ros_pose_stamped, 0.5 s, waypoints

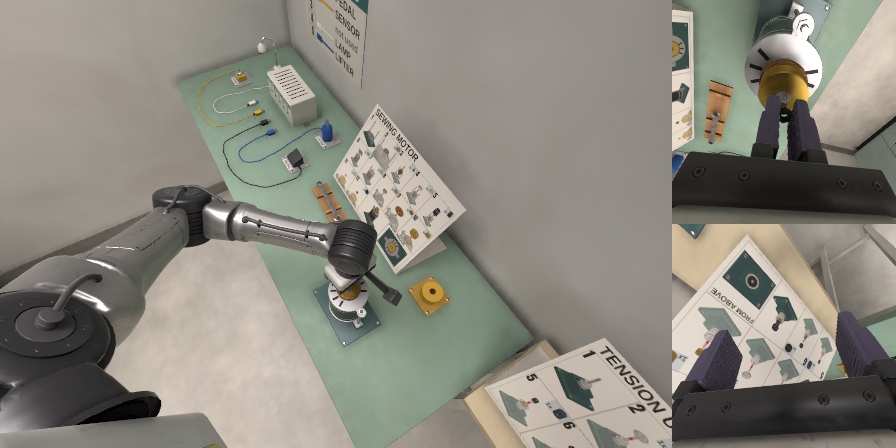R 326 -512 1108, 18 1 -98, -71 69 -13, 94. L 387 187 1067, 0 0 -100, -100 10 0, 12. Base. Head 45 61. Camera 206 46 1731, 34 34 -88, 71 -71 0
right_pose: {position: {x: 0.3262, y: -0.5116, z: 1.1083}, orientation: {x: -0.394, y: 0.915, z: -0.033, w: 0.086}}
right_gripper: {position: 0.0940}
left_pose: {position: {x: 0.3871, y: 0.1871, z: 1.0665}, orientation: {x: -0.671, y: 0.741, z: 0.001, w: 0.002}}
left_gripper: {position: 0.0123}
base: {forward: 0.0000, left: 0.0000, turn_left: 0.000}
head: {pan: 0.787, tilt: 1.066}

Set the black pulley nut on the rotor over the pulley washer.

right_pose: {position: {x: 0.3260, y: -0.5118, z: 1.1083}, orientation: {x: -0.394, y: 0.915, z: -0.033, w: 0.085}}
left_pose: {position: {x: 0.3878, y: 0.1852, z: 1.0501}, orientation: {x: -0.674, y: 0.739, z: 0.001, w: 0.002}}
left_gripper: {position: 0.0002}
